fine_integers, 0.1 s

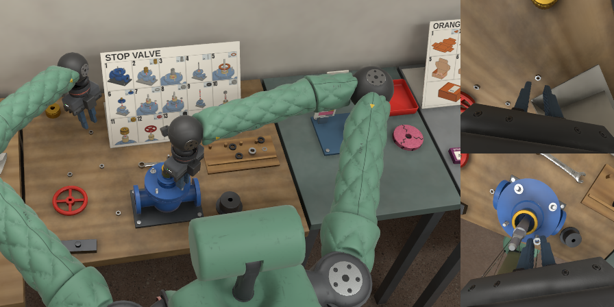R 540 -11 946, 0 0 -100, 56 -83 0, 14. L 900 189 834, -17 -12 -98, 56 -83 0, 25. Base. Camera -459 309 2437, 56 -25 -79, -29 -95 10
54049,-1102,94561,30017,9227,-78,1382,89957,18939,83385,29292,8923,-3115,2505,0,0,0

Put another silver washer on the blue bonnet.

54024,-1101,94209,30013,9227,-78,893,89953,18953,83387,29289,8923,-3118,2505,-2,-3,-1
